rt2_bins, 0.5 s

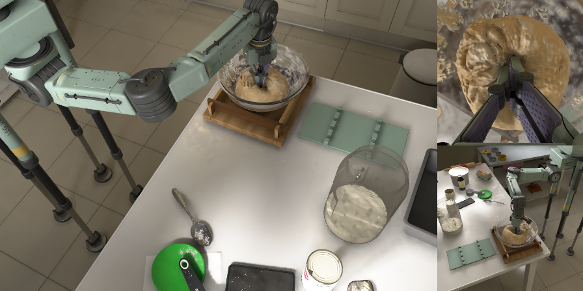R 635 424 87, 1 2 -100, 60 80 2, 0. Base. Camera 1069 -302 912, -39 45 -81, 81 58 -6

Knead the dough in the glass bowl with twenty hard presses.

0 116 136 177 128 128 128 255 128 128 128
